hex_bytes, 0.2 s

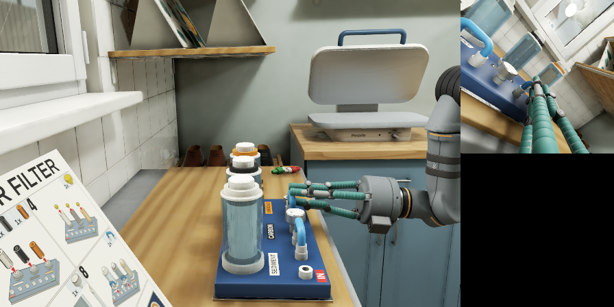R 128 274 742, -99 -10 7, 9 -100 -4, 20. Base. Camera 1207, -1 24 97, 100 3 0

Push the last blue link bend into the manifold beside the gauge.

8007FA7FF8118027FAEAC800800800
